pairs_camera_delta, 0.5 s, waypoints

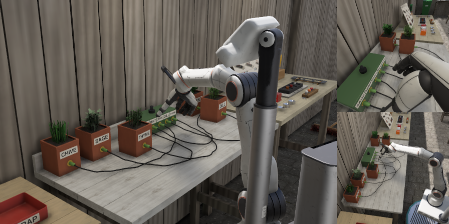R 7 -6 1753, -50 67 55, 61 -18 77, 136, tips 22 -13 176, 29 145 178, 5 147 178, -18 147 173, -39 146 147. Base. Camera 1573, 0 -95 -33

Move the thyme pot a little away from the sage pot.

position x=-73 y=+65 z=-154 rotation rx=+10.6 ry=-3.5 rz=+6.6 thumb thumb_x=+0 thumb_y=+0 thumb_z=+0 index index_x=+0 index_y=+1 index_z=+0 middle middle_x=+0 middle_y=+0 middle_z=+0 ring ring_x=+0 ring_y=+0 ring_z=+0 little little_x=+0 little_y=+0 little_z=+0
